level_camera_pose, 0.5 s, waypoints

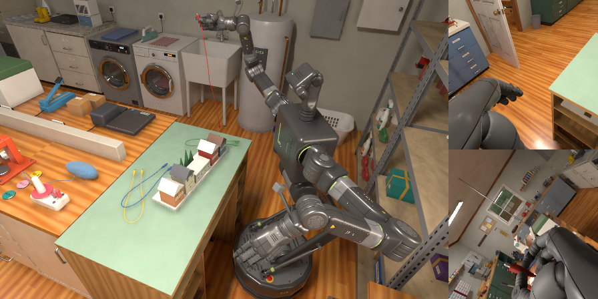R -121 315 1358, -81 -5 -58, -58 2 82, 0, tips 18 35 106, 19 56 108, 7 45 62, -10 43 55, -22 43 50. L 99 732 446, -26 91 32, 78 0 62, 96, tips 15 12 123, 21 -106 124, 4 -106 125, -13 -107 122, -28 -104 102. Base. Camera 1865, 1 63 78, 100 -2 0
R470579590419495442442502582000t500500500i500500500m500500500r500500500l500500500 L525683362474591532578500562096t500500500i500500500m500500500r500500500l500500500 B500500500

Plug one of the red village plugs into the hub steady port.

R469579589419495442442502582000t501509495i502490493 L525683361475591532578500562096
